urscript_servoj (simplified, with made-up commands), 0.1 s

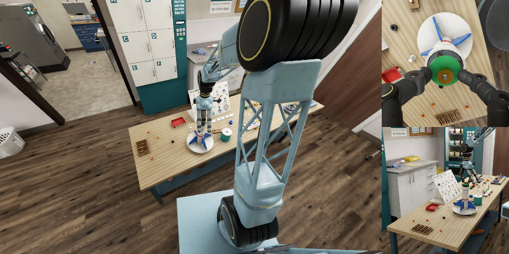R joints -3 17 -1 113 1 50 -170, 625 24 289, -1 1 -100, -99 14 1, 39, tips 0 -33 176, 30 124 158, 0 29 178, -30 124 158. Torso joints 505. Base. Camera 20 192 876, 67 -10 -74, -14 -99 0
servoj([-0.0523, 0.2933, -0.0143, 1.9781, 0.0130, 0.8746, -2.9685])
rq_move(190)
set_thumb([0.000, -0.033, 0.176])
set_index([0.030, 0.124, 0.158])
set_middle([0.000, 0.029, 0.178])
set_ring([-0.030, 0.124, 0.158])
set_torso([0.505])
set_base([0.000, 0.000, 0.0000])

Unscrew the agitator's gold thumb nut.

servoj([-0.0824, 0.2978, -0.0490, 1.9763, 0.0293, 0.8759, -2.7631])
rq_move(193)
set_thumb([0.000, -0.031, 0.176])
set_index([0.030, 0.125, 0.157])
set_middle([0.000, 0.028, 0.178])
set_ring([-0.030, 0.125, 0.157])
